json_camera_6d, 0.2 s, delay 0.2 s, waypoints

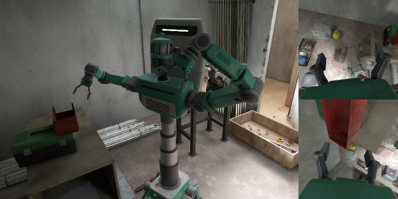R -490 -24 1566, -35 93 -9, 84 35 41, 90. L 82 -67 917, -60 80 -3, -69 -50 51, 116. Base. Camera 1007, -6 -90 -43
{"right": {"position": [-0.490, -0.024, 1.566], "rotation": [-0.415, -0.072, 0.907, 0.840, 0.354, 0.412], "gripper": 0.090}, "left": {"position": [0.082, -0.067, 0.917], "rotation": [-0.396, -0.330, -0.857, -0.694, -0.504, 0.515], "gripper": 0.116}, "base": [0.000, 0.000, 0.000]}

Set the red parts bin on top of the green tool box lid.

{"done": true}
